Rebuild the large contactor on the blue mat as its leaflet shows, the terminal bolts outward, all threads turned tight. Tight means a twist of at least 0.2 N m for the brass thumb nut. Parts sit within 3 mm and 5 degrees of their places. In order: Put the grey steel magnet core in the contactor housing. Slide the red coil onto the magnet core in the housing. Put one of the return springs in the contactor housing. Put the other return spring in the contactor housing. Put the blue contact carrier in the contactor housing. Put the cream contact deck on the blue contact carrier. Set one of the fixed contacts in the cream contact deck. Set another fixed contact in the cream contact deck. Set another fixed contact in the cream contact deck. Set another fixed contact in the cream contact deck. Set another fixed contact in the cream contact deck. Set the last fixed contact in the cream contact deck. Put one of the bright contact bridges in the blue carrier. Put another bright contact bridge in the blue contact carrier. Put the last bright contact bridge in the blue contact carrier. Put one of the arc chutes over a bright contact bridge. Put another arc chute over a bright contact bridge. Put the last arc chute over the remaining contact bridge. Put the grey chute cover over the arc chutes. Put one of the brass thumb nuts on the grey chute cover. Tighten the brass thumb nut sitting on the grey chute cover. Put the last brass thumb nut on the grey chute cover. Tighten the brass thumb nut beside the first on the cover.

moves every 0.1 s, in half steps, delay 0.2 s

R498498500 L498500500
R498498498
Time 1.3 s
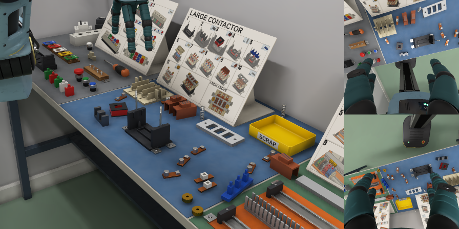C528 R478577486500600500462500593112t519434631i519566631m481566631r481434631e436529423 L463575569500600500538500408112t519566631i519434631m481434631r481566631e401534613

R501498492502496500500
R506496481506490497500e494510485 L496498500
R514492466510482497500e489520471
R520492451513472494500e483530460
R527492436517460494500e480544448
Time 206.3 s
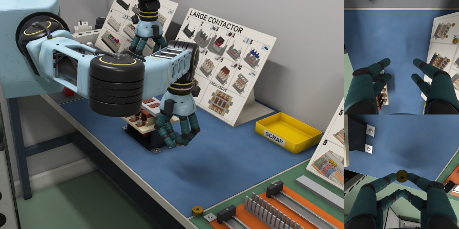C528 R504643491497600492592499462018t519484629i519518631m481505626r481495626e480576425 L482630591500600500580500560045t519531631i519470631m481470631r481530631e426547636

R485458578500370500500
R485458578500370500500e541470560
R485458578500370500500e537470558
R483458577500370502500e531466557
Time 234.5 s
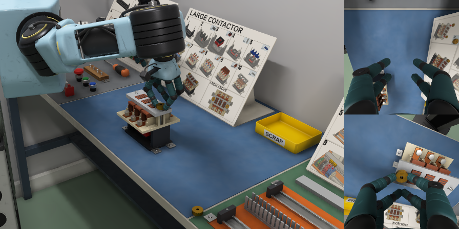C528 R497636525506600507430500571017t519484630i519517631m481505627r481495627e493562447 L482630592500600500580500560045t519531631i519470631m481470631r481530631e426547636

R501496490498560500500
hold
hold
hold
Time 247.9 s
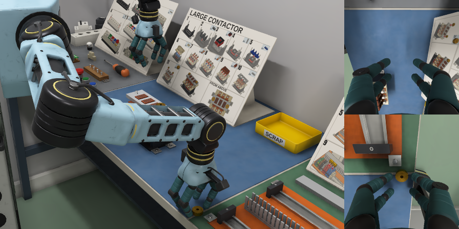C528 R515666453494600507420500440034t519475631i519525631m481525631r481475631e457586411 L482630591500600500580500560045t519531631i519470631m481470631r481530631e426547636

Rt500512500i500488500m500489500r500511500
hold
R498500500t500508500i500489500m500489500r500511500
Rt500500499i500501499m500495500r500504500
Rt500507497i500491497m500495498r500505498
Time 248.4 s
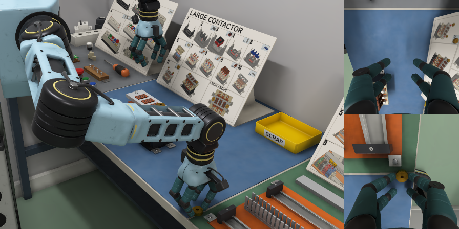C528 R515666453495600507420500440022t519482632i519520632m481516631r481485631e457586411 L482630591500600500580500560045t519531631i519470631m481470631r481530631e426547636

Rt500517493i500477490m500483492r500517492
Rt500524489i500465482m500472484r500528484
R498494500t500527487i500460477m500471481r500529481
R496480502500498498500t500525487i500461477m500477484r500523484
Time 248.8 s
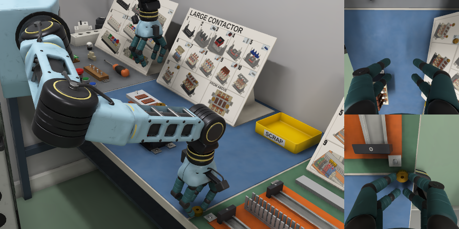C528 R515666453495600507420500440019t519484631i519519631m481506627r481495627e457586411 L482630591500600500580500560045t519531631i519470631m481470631r481530631e426547636

R496458504500496498500t500523489i500463479m500478486r500522486
R493420511500488498500i500464480m500479486r500521487
R490384521500474500500t500522489m500480487r500520487
R481362543500446500500t500522490i500465481r500520488
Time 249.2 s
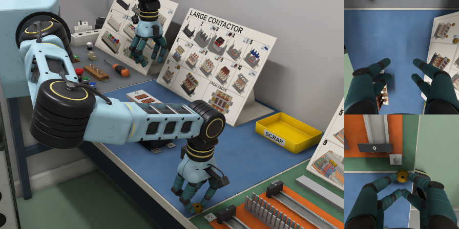C528 R515661454495600507422501438018t519485630i519519631m481505627r481495627e455586410 L482630591500600500580500560045t519531631i519470631m481470631r481530631e426547636

R474360566498418502500t500521490r500519488
R466380585498392502500m500481488
R463406595498378502500
R460434601498370502500
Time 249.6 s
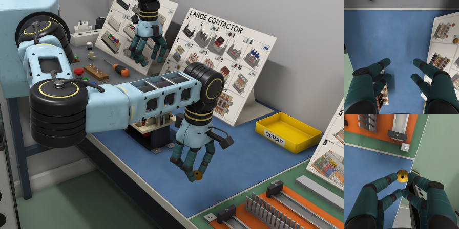C528 R512640462494600504448500414018t518485630i519519631m481505627r481495627e456584411 L482630591500600500580500560045t519531631i519470631m481470631r481530631e426547636

R458454604500368502500
R456470604500366502500
R456482604500366502500e577464551
R458488604500366502500e577458555
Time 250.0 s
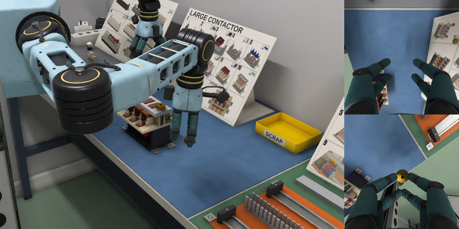C528 R506631477492600498515499401018t518485630i519519631m481505627r481495627e467580415 L482630591500600500580500560045t519531631i519470631m481470631r481530631e426547636

R458492604500366502500
R458492604500366502500
R456494604500366502500
R456494604500366502500e570464584
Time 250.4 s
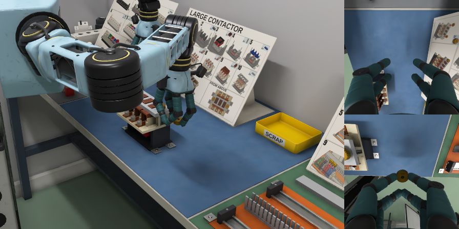C528 R501630493495600492576499435018t518485630i519519631m481505627r481495627e479574425 L482630591500600500580500560045t519531631i519470631m481470631r481530631e426547636

R454494604500366502500e565466591
R456494604502366502500e557466594
R456494604502366502500
R458494604502366502500
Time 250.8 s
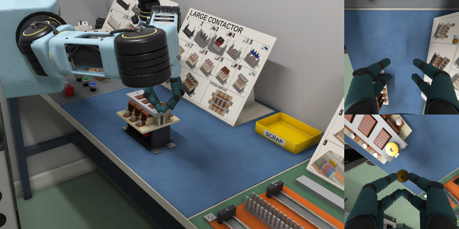C528 R494629509501599490600499501018t518485630i519519631m481505627r481495627e489568438 L482630591500600500580500560045t519531631i519470631m481470631r481530631e426547636

R456494604500366502500
R458494604500366502500
R456494604500366502500e530494601
R458494602502368502500e521494596
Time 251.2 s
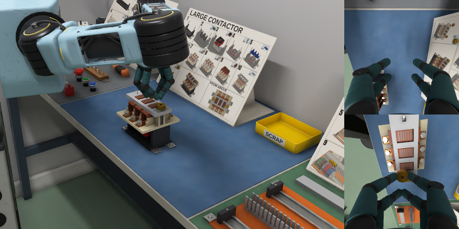C528 R489628525506599492575500567018t518485630i519519631m481505627r481495627e496565454 L482630591500600500580500560045t519531631i519470631m481470631r481530631e426547636

R457496600502370502500e515496595
R460500591502380502500
R465506579502396500500
R476520555502426500500
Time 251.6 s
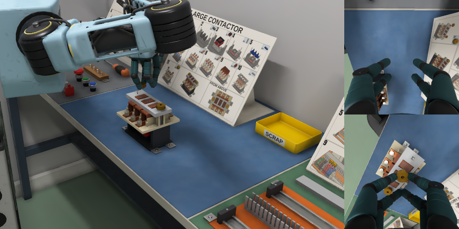C528 R483627540509600498514501599018t518485630i519519631m481505627r481495627e500565469 L482630591500600500580500560045t519531631i519470631m481470631r481530631e426547636

R484532532502454500500
R492528515t500520491
hold
hold
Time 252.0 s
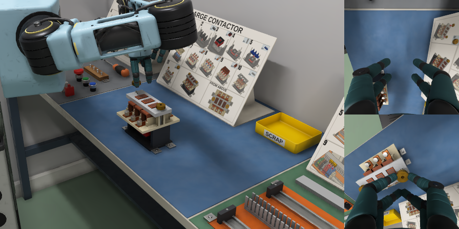C528 R480631548509600501481500598018t518485630i519519631m481505627r481495627e500567476 L482630592500600500580500560045t519531631i519470631m481470631r481530631e426547636

R498502498
hold
hold
hold
hold
